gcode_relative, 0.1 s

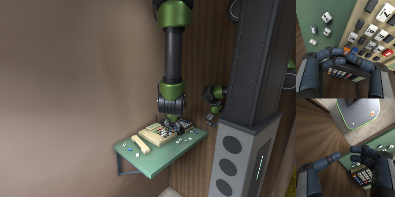R 153 -255 928, 0 0 -100, 36 93 0, 18, tips 0 -18 130, 12 17 131, -12 17 130. L 365 -104 853, 4 -31 -95, 91 41 -9, 2, tips 0 10 129, 12 -12 131, -12 -5 129. Base. Camera -318 615 1392, 77 -56 -30, -59 -81 0

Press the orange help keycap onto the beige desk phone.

T1 G91 G1 X0.0 Y0.0 Z0.0 A0.0 B0.0 C0.0 S18.3
T2 G91 G1 X0.0 Y-0.4 Z-2.2 A0.0 B0.0 C0.0 S0.0
